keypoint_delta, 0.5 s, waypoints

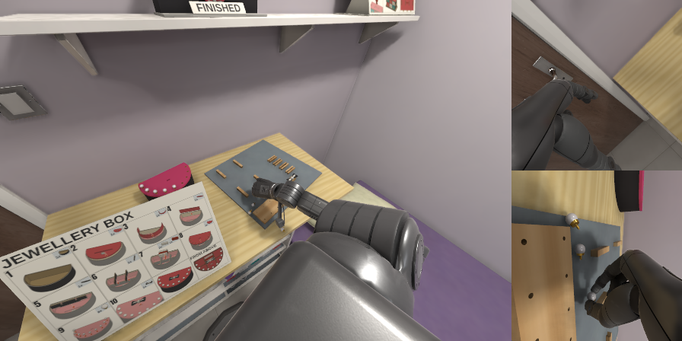R 43 599 478, 13 75 65, -98 0 20, 3, tips 15 34 124, 16 60 125, 7 44 68, -10 41 61, -22 40 55. L -736 347 83, 1 100 -1, 35 -1 -94, 96, tips 15 13 123, 23 -104 125, 6 -106 126, -10 -40 66, -21 -39 59. Base. Head -47 43. Camera 628, 1 70 72, 100 -2 0

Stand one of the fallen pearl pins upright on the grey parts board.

R500497500495500501504500499t500502499i500498500m500500500r500499500l500500500 L500500500500500500500500500t500500500i500498500m500500500l500500500 B500500500
